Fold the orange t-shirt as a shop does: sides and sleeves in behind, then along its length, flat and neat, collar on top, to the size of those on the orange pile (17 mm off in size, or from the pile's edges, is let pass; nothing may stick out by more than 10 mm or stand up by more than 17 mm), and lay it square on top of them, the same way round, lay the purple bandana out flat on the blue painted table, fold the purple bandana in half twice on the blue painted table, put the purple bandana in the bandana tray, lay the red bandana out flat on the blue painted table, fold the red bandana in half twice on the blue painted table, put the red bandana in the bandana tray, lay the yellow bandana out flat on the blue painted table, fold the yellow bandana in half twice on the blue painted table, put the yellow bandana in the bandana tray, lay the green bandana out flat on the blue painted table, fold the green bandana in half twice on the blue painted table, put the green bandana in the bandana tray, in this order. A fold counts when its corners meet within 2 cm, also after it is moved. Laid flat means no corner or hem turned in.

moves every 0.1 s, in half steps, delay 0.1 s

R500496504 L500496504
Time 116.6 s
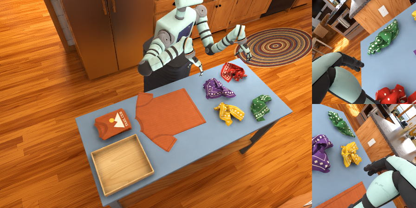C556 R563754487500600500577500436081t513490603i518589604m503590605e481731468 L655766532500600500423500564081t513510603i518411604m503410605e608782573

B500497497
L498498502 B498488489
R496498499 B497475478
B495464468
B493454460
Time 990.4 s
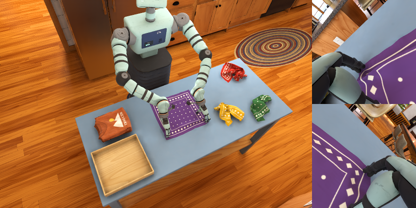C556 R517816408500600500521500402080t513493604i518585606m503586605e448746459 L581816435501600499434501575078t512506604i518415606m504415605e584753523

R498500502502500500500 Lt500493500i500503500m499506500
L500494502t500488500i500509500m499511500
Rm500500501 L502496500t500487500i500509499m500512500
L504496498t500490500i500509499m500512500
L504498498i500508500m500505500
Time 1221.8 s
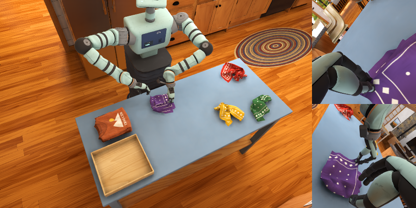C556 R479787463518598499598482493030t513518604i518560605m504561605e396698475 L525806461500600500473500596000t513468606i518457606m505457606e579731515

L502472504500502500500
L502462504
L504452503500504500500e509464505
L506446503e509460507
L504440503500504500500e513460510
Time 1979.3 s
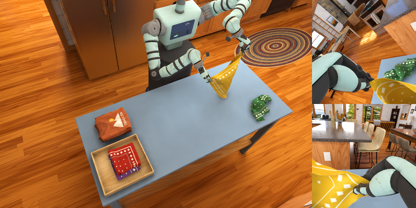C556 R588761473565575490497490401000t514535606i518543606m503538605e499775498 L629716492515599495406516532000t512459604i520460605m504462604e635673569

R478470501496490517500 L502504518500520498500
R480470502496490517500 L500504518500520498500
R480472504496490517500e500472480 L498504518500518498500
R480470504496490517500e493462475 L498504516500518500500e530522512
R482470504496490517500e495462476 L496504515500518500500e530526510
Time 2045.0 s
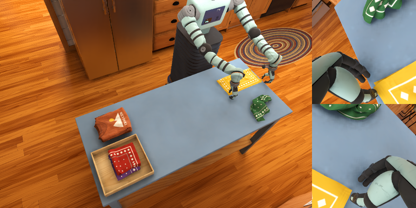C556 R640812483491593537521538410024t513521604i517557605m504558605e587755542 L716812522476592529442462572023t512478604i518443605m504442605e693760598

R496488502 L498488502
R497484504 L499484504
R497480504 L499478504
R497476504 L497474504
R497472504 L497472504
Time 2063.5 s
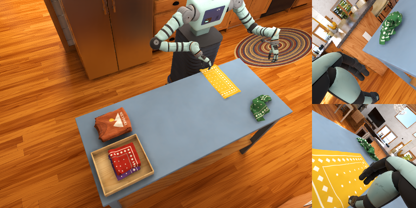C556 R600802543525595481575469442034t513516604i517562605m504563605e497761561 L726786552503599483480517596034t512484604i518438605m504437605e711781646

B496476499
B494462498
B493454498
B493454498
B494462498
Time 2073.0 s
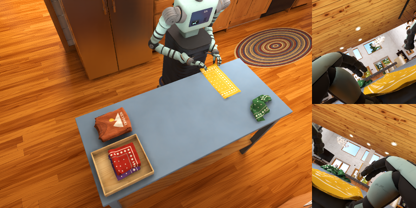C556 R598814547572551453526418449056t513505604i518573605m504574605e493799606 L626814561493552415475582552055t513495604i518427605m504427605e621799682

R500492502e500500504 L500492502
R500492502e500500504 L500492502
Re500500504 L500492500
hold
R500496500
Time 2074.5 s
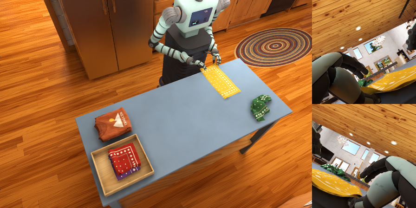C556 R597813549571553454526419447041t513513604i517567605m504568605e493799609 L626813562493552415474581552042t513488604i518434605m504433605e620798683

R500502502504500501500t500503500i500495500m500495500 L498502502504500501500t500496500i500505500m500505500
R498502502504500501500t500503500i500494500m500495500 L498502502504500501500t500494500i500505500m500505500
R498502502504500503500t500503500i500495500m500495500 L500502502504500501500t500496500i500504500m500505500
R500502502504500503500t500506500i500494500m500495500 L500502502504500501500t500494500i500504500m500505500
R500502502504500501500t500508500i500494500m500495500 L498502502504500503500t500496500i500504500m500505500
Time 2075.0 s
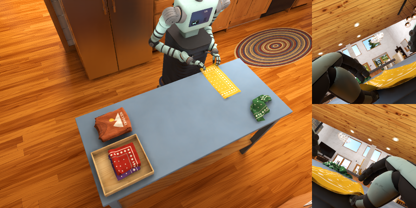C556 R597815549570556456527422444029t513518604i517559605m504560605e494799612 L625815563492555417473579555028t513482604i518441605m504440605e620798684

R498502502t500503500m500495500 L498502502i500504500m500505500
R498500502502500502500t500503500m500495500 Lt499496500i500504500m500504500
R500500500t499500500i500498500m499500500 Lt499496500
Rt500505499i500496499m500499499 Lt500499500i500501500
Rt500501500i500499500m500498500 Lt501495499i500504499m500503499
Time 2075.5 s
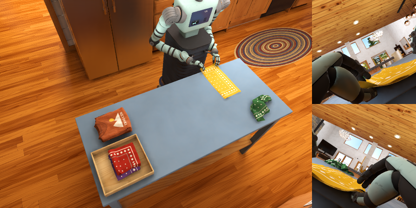C556 R597816550569558457528424442017t513523604i517553606m504554605e495798615 L625816563491557418471577557017t513476604i518446605m504447605e619798684

Ri500499500m500499500 Lt500499500i499500500m500501500
R500498502t500504499i500497499m500498500 L500498502t500495499i500503499m500502499
Rt500500501i501500500m500501500 Lt500500501i500500501m500499500
Rt500504499i500497499m500499499 Lt500498500i500501500m500501500
R498500500t500499501i500500501m500498501 L500500502t500495498i500503499m500502499
R498502502t500504500i500497500m500496500 L498502502t500496500i500504500m500504500
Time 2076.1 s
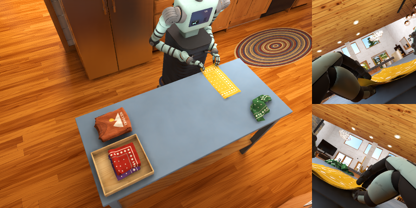C556 R597816550569558457528423442012t513526604i518550605m504553605e495798614 L625816564491557418471577557012t513473604i518449605m504448605e619798684

R499504504i500497501 L499504504502500500500
R499504504t500504500i500495500m500495500 L499504504i500502501m500503501
Rt500504500i500495500m500495500 Lt500497500i500504500m500504500
Rt500504500i500494499m500495500 Lt500496500i500505500m500504500
Rt500504500i500494499m500495500 Lt500496500i500505500m500505500
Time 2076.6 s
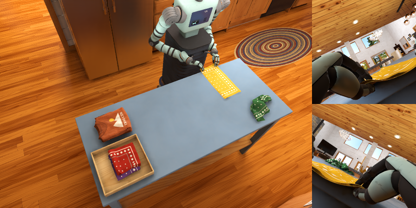C556 R596817550569558457528423442003t513530604i518545606m504547605e494798613 L625817565492558419472577557003t513469604i518453605m504453605e619798685

Rt500505500m500494500 Lt500496500i500506499m500505500
Rt500506499i500494498m500494499 Lt500494500i500507499m500506500
Rt500503499m500492498 Lt500494499i500503499m500502499
Rt500510497i499494498m500495497 Lt501489496i499507497m500505497
Rt501515495i498492497m501493496 Lt501482494i498511496m500508496
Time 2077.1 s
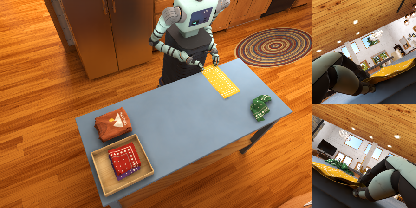C556 R596817551569558457528423442001t513529606i519542605m503545607e494798613 L625817565492558419472577557001t513469606i519457606m503455607e619798685

Rt502520493i498490495m501493495 Lt501480493i498512495m500509496
Rm501492496
Lm501509496
hold
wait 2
R502496498t502519493i498488495 L502498498502500502500t502480492i499514494
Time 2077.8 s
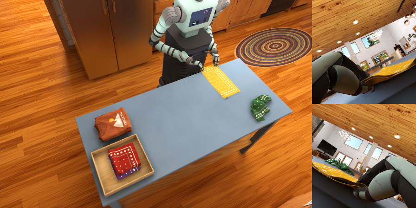C556 R596817551569558457528423442000t512530605i518542605m503545607e494798613 L625817565492557419472577557000t512468606i517456606m502455607e619798685

R501492496504500501500t502520493e507500511 L501494496
R503488494506500503500e512502519 L503490494506500503500
R505482491506500503500e514502516 L505484491509500505500
R507474489508500503500e503504490 L505478491509500505500
R507474489509500505500e487502457 L505474489511500505500
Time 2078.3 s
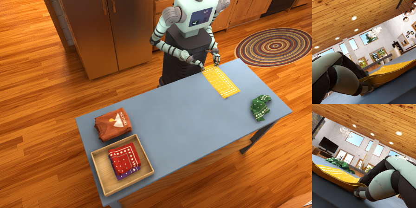C556 R597814549568561460529427439000t512532605i516542605m503543606e496799616 L625814563490561422469573561000t512467605i517456606m503457606e619798684

R506476487511500505500e482502440 L504474487511502505500
R506476487513498506500e484500434 L506474487511502505500
R508474487511498507500e490500435 L508474487511500505500
R508472485511500505500e497500440 L508472485511500507500
R510468483511500505500e503500441 L510468483511500507500
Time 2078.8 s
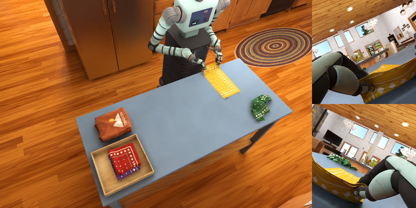C556 R599808546565568467534435432000t512532605i516543606m503542606e493799601 L627808560486568428467565568000t512467605i517456606m503457606e619800680

R512466480511500507500 L512466480511500505500
R513466476513500506500 L513466476513500504500e509512457
R513466476513500506500 L513466474513500506500e522514451
R513466476513500506500 L515466474513500506500e530514448
R515468476513500506500 L515468476513498506500e536514445
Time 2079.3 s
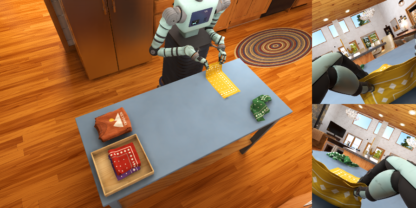C556 R602799540561575475537445425000t512532605i516543606m503542606e496799585 L630800554482575437463554576000t512467605i517456606m503457606e621803669

R515468476515500506500 L513468476513498506500e537512443
R513468476515500508500 L513468476515500506500e538508437
R513468474515500508500 L513468476517500508500e540504433
R513470476515500508500 L515470476517500508500e540500433
R513472476517500508500 L515472474515500508500e540496433
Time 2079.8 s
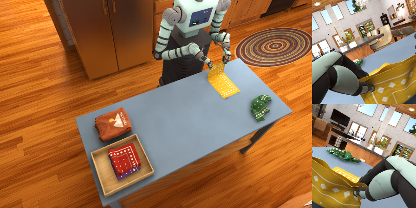C556 R606792533555582487541459418000t512532605i516543606m503542606e505798572 L634792547476582448459540582000t512467605i517456606m503457606e632806652

R515472476517500508500 L513474474515500508500e540490433
R515476476515500508500 L513478476517500508500e542486436
R513480476515500508500 L513480478517500508500e543484440
R513484476517500508500 L513482478517500508500e543480444
R513486476517500508500 L513486476517500508500e544478448
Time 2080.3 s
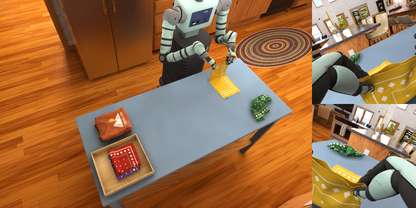C556 R609786526549587501543476413000t512532605i516543606m503542606e516795560 L637787540469587462457523587000t512467605i517456606m503457606e643803634

R513488476517500508500 L513488476517500508500e544474450
R511490478517500510500 L513490478517500508500e545474454
R511488476515502508500 L513490478517500508500e545470458
R513490476515502508500 L513492476517500508500e544468462
R513492478515500508500 L511494476515500506500e536468465
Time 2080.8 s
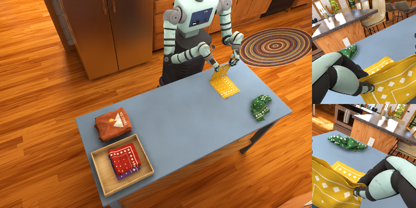C556 R613784519542590515544495410000t512532605i516543606m503542606e525790551 L641784533462590477456504590000t512467605i517456606m503457606e655796621

R511496478513500506500 L511496478513500506500e529472470
R511500478511500505500 L513498478511500507500e525476475
R511502478509500505500 L513502478509500505500e522478479
R511508478509500505500 L511508478508500503500e514482482
R511512478508500503500 L511512478508500503500
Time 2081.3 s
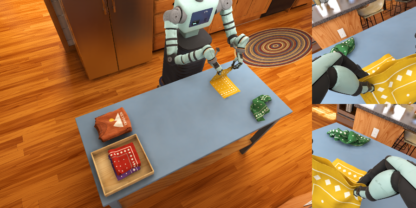C556 R616785513536590526544508411000t512532605i516543606m503542606e531784545 L644785527457590488456491589000t512467605i517456606m503457606e663788613

R511516478506500503500 L511516478506500503500
R511516478506500503500 L511516478506500503500
R511518478506500503500 L512518480506500503500
R511518478506502503500 L510518481506500503500
R510518481506502503500 L510516481506500503500
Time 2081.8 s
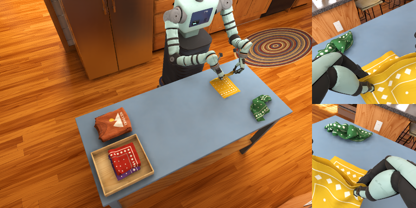C556 R620790506533589533544516412000t512532605i516543606m503542606e535781543 L648791520454589495457483589000t512467605i517456606m503457606e664785609

R510516481506500503500 L510516481506500503500
R510516481504500503500 L510516481504500503500
R510518481504500503500 L510518481504498503500
R510516481506500503500 L510518481506498503500
R510516483506500503500 L510518483506500501500
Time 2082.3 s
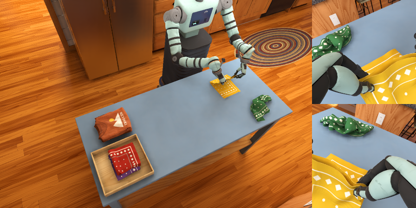C556 R623796500530587538543524413000t512532605i516543606m503542606e539778541 L650796514451587500457476587000t512467605i517456606m503457606e664781605

R510516485504500501500 L510516483504500501500
R508516485502500502500 L510516485504500501500
R508516483502500502500 L508516485
R510516483502500502500 L508516483502500502500
R510518483502502502500 L510518483
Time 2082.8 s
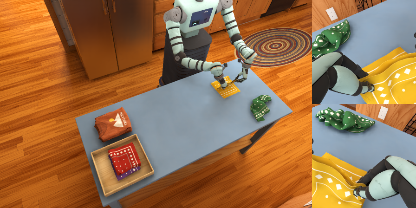C556 R626802495528586543543528414000t512532605i516543606m503542606e544775539 L653802509449586504458471586000t512467605i517456606m503457606e663778600

R510518483 L510518483502500500500
R508516485502500500500 L508516487
R506514487 L507512489500498500500e504482485
R503510492 L505510491500498502500e509482489
R501504496 L503504496e507484489
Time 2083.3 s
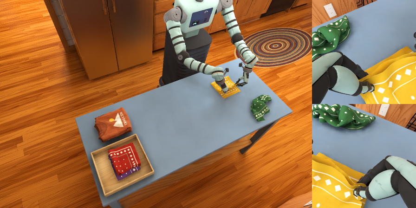C556 R628807490527585544543531415000t512532605i516543606m503542606e549772538 L656807504449586505458469585000t512467605i517456606m503457606e663773596

R502500500 L502500500e503490492
R500496502 L500496502500500500500e501494494
R498496502500500502500
hold
hold
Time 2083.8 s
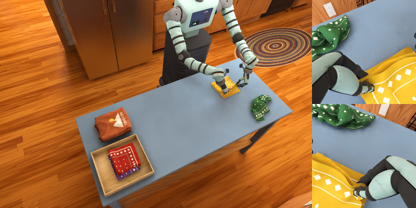C556 R629808490527586544542531415000t512532605i516543606m503542606e550771538 L656808504448585506458469585000t512467605i517456606m503457606e664772595

hold
hold
R497496504 L497496504
R497496506
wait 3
R500496500 L500498502
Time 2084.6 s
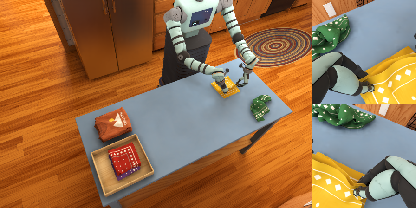C556 R628808490527586544542531415000t512532605i516543606m503542606e550771538 L656808504448585506458469585000t512467605i517456606m503457606e664772596

R500498500 L500500500
R502500498 L502500498
R501502496 L503502496502500500500
R501502494502500500500 L505504493
R503504492 L505506491
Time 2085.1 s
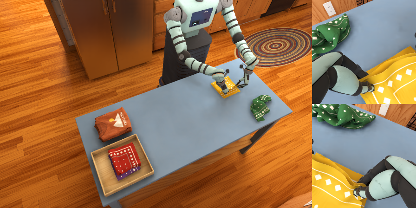C556 R629809489527585545542531415000t512532605i516543606m503542606e551770538 L657809503448585506458468585000t512467605i517456606m503457606e664771594

R503502492 L505506491
R503502492 L505504491
R503502494 L503504494
R503500496500502500500 L503504494
R502500498 L503500496
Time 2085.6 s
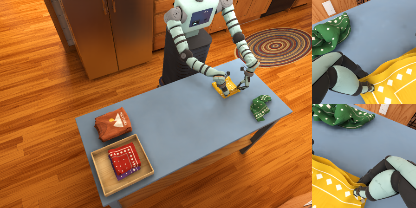C556 R630810486527585545542532415000t512532605i516543606m503542606e554767537 L658812500448585507459468585000t512467605i517456606m503457606e663767591

R500500500 L502498500502498500500
L500498502
R498496502 L498498502500500500500
L499496504
hold
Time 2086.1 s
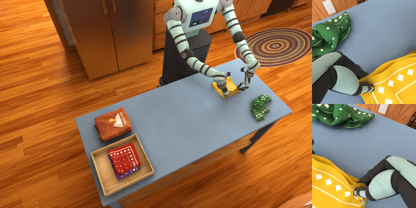C556 R631811485527585545542532415000t512532605i516543606m503542606e555766537 L659812499448585507458467585000t512467605i517456606m503457606e662766589

hold
hold
R497496504t502517493 L499496504t502481493
R497494506t502511495i501493497m500499498 L497494506t502488496i500508497m501503498
R497494506t501500498i501504500m500506499 Lt501500498i501498499m501495498
R497494504t500494500i501511501m500510500 L499496506t501507499i500490500m501491499
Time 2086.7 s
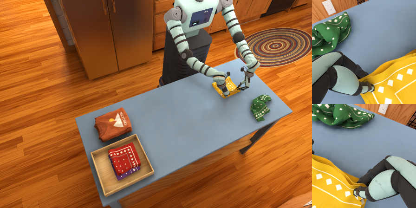C556 R630811486527585545542532415000t513532605i517543606m503542605e554766537 L659812499448585507458467585000t512467605i518456606m503456606e662766590

R497496504t500493500i500514501m500511501 L499494506t500508499i500491499m500491499
R497496504i500508500 Lt500508500i500491499m500493500
Ri500502499m500503500 L501496506t500504500i500497499m500497500
R496494502 Lt500501500
R496494502
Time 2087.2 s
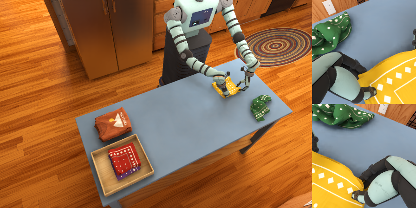C556 R630810486527585545542532415015t513526604i517554606m503553605e554767537 L659812500448585507458467585016t513475604i518446605m503446605e663767591

R496496502t500498500i500502500m500502500 L500494504t500503500i500497500m500497500
R494496501t500497500i500503500m500504500 L502494504
R494494499t500497500 L504494503
R493494495m500502500 L506494503
R493494493 L508494501
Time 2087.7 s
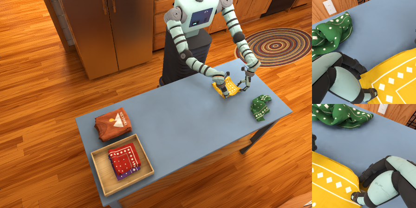C556 R629810485527585545542532415020t512523604i518556605m503556605e553767537 L660811500448585507458467585021t513477604i518443605m503444605e663767591

R493496493 L510496501
R493496491t500499500i500501500m500501500 L510496501t500501500m500499500
R493494489 L512494501
R493494489i500501500 L512494501
R493494491t500499500 L512494499
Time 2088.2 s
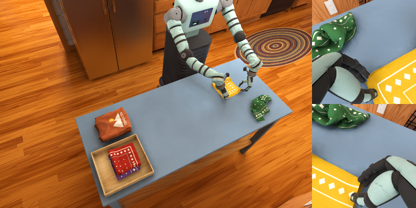C556 R628810482527585545542532415023t512522604i518557605m503557605e554765536 L663811499448585507458467585023t513478604i518443605m503443605e664764590

R493494491 L514494498
R495492491 L510492501
R495492495 L506492501
R496488500 L502488504
R498482502 L500482504
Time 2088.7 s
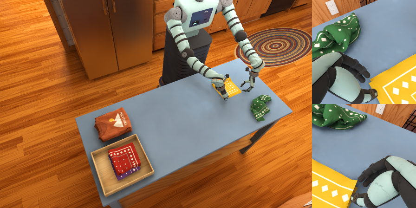C556 R626809479527585545542532415023t512521604i518557605m503558605e555762534 L667810498448585507458467585023t513478604i518443605m503443605e664761588

R499476504 L499474504
R497470504 L499470504
R499470504 L499470504
R499472504t500497500i500503500m500503500 L499470504t500504500i500496500m500497500
R495474505498498500500t500495500i500505500m500505500 L499474508498502498500t500506500i500494500m500495500
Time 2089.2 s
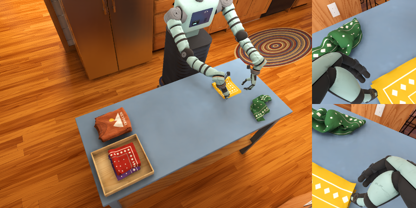C556 R626803479527585545542532415023t512521604i518557605m503558605e554761534 L667805498448585507458467585023t513478604i518443605m503443605e665761588

R491478505496498500500i500505500 L499476510498502496500
R483480506492498501500 L504478518495502493500t500503500
R477480509488496501500 L507478525493504489500
R471480512484494500500 L508480531490506487500
R465482510480492500500 L510480535488508485500
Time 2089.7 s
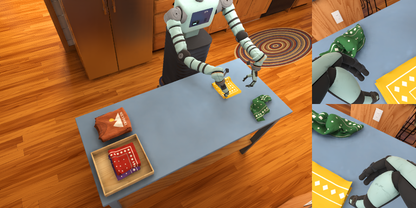C556 R622797480525589539544526414033t512517604i518563605m503562605e549764533 L668799502454589504458475587034t512484604i518437605m503438605e669765593

R461484511476492501500 L513480539486508482500
R457484513474492501500 L515482542485508478500
R454486516474490499500 L516484546483510478500
R456488516474490501500 L516484544483510480500
R473492509482494502500 L508490529490506487500
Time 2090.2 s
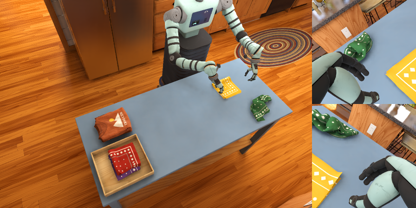C556 R611794482522596518551504414033t512517604i518563605m503562605e534774536 L673794513472596493463496593034t512484604i518437605m503438605e675775606

R490496503
hold
L500498500
hold
hold
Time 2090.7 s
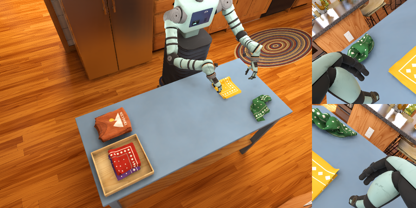C556 R609794482521597514552501415033t512517604i518563605m503562605e530776537 L674794515476597491464500593034t512484604i518437605m503438605e677777611

L494498497498502496500
L487504490493506491500
L477510481488510485500
L470514473485512480500
L464518468483514476500
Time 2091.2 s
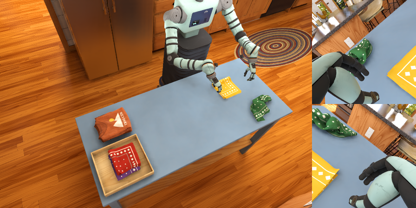C556 R609794482521597514552501415033t512517604i518563605m503562605e530776537 L671796511483598486470509595034t512484604i518437605m503438605e675778610

L461522465483516476500
L461522465483514478500
L464522466483514480500
L470522471486510484500
L477520477491506489500
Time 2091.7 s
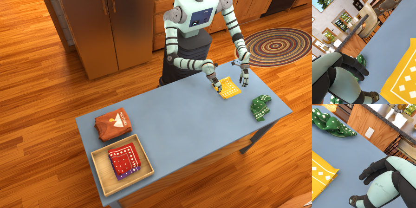C556 R609794482521597514552501415033t512517604i518563605m503562605e530776537 L661803501501596472487528595034t512484604i518437605m503438605e669780607

L482518484495504495500
L486518488
L489518491
L491516491
L491514493
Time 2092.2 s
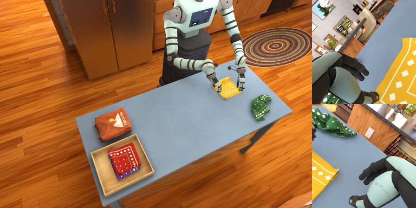C556 R609794482521597514552501415033t512517604i518563605m503562605e530776537 L657809496504595469490531595034t512484604i518437605m503438605e665781605

L493512495
L496510497
L496504499
L498500500
hold
